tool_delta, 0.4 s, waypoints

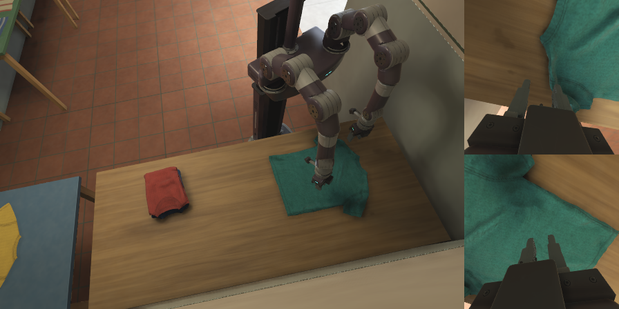R 344 1178 391, 14 98 -14, -67 -1 -74, 25. L 560 1185 653, 0 100 0, -96 0 -28, 43. Base. Camera 2073, -7 90 44, 100 7 0

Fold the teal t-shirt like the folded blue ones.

R412524458503491476504 L484506471500500530500 B500500500
